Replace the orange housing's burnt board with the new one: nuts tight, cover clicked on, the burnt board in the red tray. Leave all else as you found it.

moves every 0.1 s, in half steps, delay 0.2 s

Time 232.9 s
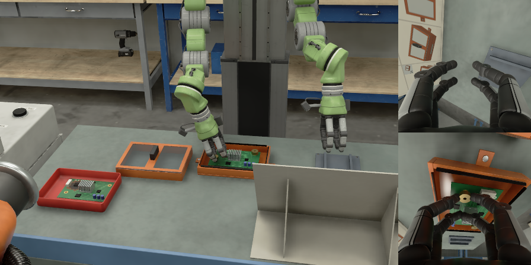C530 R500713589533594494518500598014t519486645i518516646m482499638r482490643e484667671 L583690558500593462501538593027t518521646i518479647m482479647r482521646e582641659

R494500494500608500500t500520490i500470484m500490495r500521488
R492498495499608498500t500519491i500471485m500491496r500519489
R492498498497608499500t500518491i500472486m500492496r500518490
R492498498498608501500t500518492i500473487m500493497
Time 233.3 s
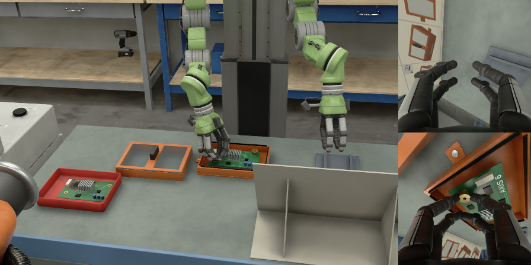C530 R499714587519594472582500558015t518485646i518516646m482500639r482491643e486669681 L583690558500593462501538593027t518521646i518479647m482479647r482521646e582641659

R491498501500606500500r500517491
R489498502499608498500
R491498504499606498500
R492498505498606501500
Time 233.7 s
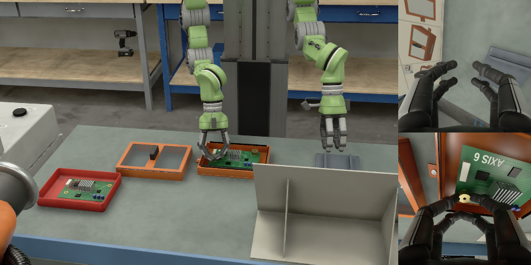C530 R495714586491594467596500474015t518485646i518516646m482500639r482491644e488668682 L583690558500593462501538593027t518521646i518479647m482479647r482521646e582641658

R493498507500606500500t501517492i500474488m500494498
R494498509500608500500i500475488r500516492
R495498510500608500500
R498498511499606498500t500517492
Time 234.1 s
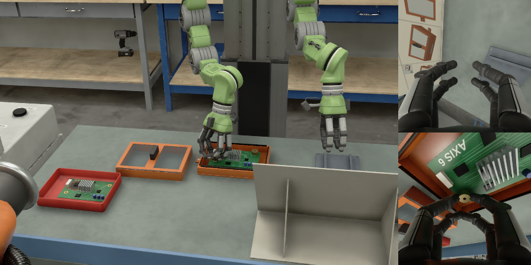C530 R493714588472594480559500419015t518485646i518516646m482501639r482491644e492664673 L583690558500593462501538593027t518521646i518479647m482479647r482521646e582641658

R499498510499606498500
R500498512499606498500
R502498511500608500500
R504498509500608500500
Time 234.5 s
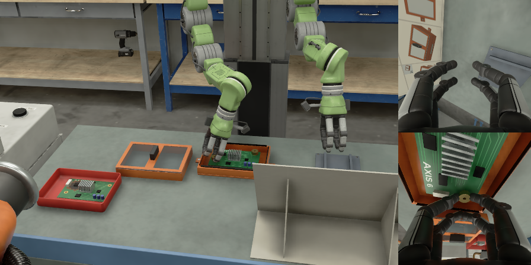C530 R493714590466594505485500401015t518485646i518516646m482501639r482491644e495656661 L583690558500593462501538593027t518521646i518479647m482479647r482521646e582641659

R505498508499608498500
R507498507499606498500
R507498507499608498500
R508498505499606498500
